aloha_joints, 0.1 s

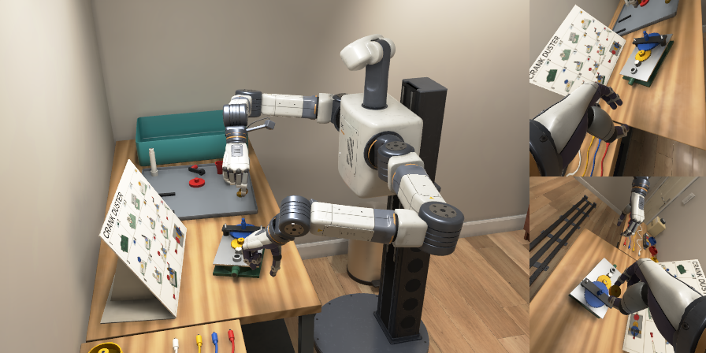R joints 94 17 -79 93 97 -66 -4, 489 101 190, 0 0 -100, 16 99 0, 10, tips 15 30 124, 15 65 125, 6 45 63, -10 42 56, -22 42 51. L joints 85 85 -78 99 113 -67 -39, 489 411 132, 0 0 -100, -64 77 0, 40, tips 15 -20 124, 23 -75 125, 6 -75 125, -10 -41 65, -22 -39 59. Torso joints 606. Base. Camera 677 1453 926, -16 -88 -45, -98 20 -2
[1.480, 1.479, -1.356, 1.733, 1.977, -1.172, -0.683, 0.42, 0.015, -0.020, 0.124, 0.023, -0.075, 0.125, 0.006, -0.075, 0.125, -0.010, -0.041, 0.065, -0.022, -0.039, 0.059, 1.643, 0.294, -1.370, 1.631, 1.691, -1.144, -0.065, 0.11, 0.015, 0.030, 0.124, 0.015, 0.065, 0.125, 0.006, 0.045, 0.063, -0.010, 0.042, 0.056, -0.022, 0.042, 0.051, 0.606, 0.000, 0.000, 0.000]

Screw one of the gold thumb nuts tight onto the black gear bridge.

[1.478, 1.479, -1.358, 1.734, 1.976, -1.168, -0.684, 0.42, 0.015, -0.019, 0.124, 0.023, -0.075, 0.125, 0.006, -0.075, 0.125, -0.010, -0.041, 0.065, -0.021, -0.039, 0.059, 1.655, 0.243, -1.404, 1.691, 1.647, -1.106, 0.047, 0.00, 0.016, 0.042, 0.121, 0.017, 0.053, 0.122, 0.006, 0.045, 0.063, -0.011, 0.042, 0.057, -0.021, 0.041, 0.052, 0.608, 0.000, 0.000, 0.000]
